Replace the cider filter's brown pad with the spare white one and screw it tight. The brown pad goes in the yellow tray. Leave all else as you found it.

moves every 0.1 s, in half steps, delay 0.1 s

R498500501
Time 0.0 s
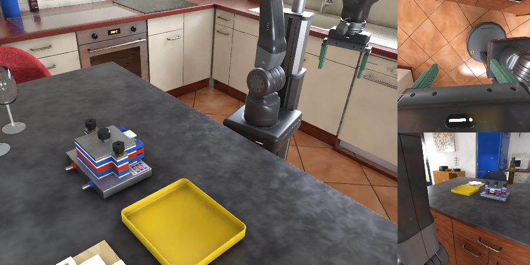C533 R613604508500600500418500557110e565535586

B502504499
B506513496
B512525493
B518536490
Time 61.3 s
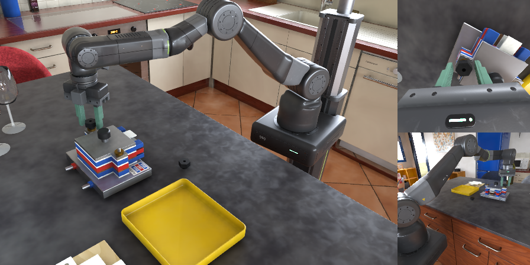C533 R427633462500600500595500469045e515560489

R504498500500500500471
hold
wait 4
R503498501500456500500
R503496501500410500500
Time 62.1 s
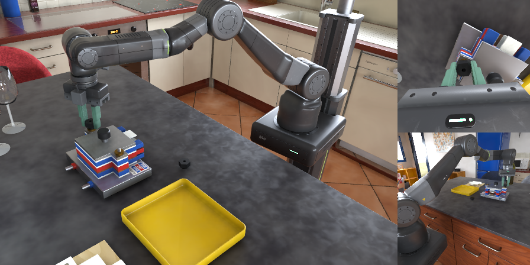C533 R427633462500600500595500469029e515560489

R501496502500392500500
R503496501500392500500
R503496501500392500500
R503496501500390500500
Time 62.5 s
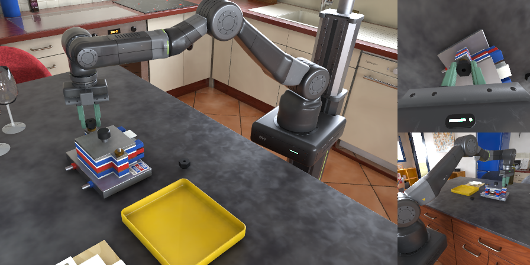C533 R427633462500600500592500540029e515561489

R503496501500390500500
R503496501500392500500
R502496499500392500500
R502494499500390500500
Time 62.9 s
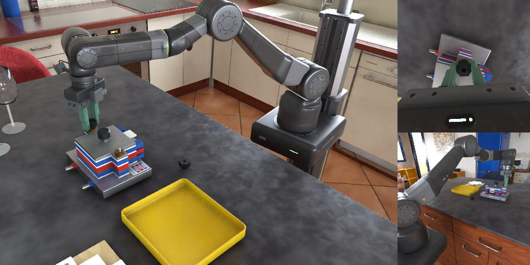C533 R426633462500600500534500594029e515561489

R502494499500390500500
R502494499500392500500
R504494500500392500500
R504494500500392500500
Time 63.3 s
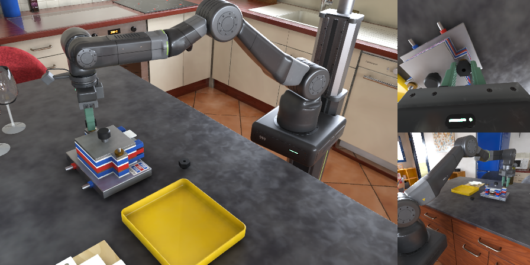C533 R426633462500600500455500589029e514561489

R504494500500392500500
R504494500500390500500
R504494500500390500500
R504494500500392500500
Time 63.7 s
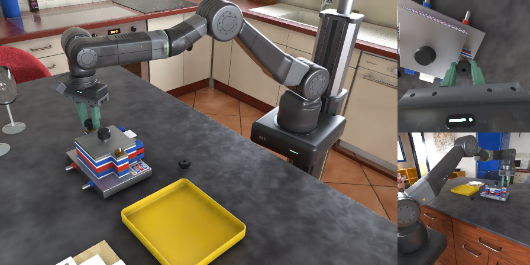C533 R427633462500600500404500528029e515561488

R504494500500392500500
R504492500500392500500
R505492502500390500500
R505492502500390500500
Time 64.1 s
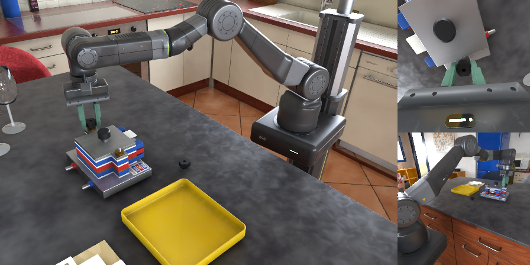C533 R427633462500600500414500450029e515561489

R505492502500392500500
R504492503500392500500
R504492503500392500500
R504492503500398500500
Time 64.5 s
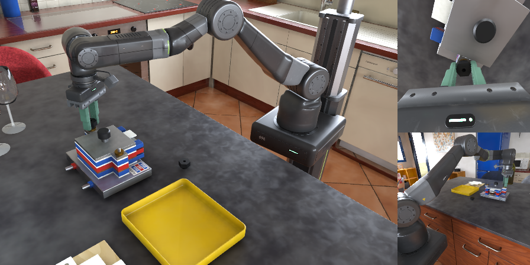C533 R427633462500600500478500403029e515560489

R504492503500436500500
hold
R504492500500496500500
hold
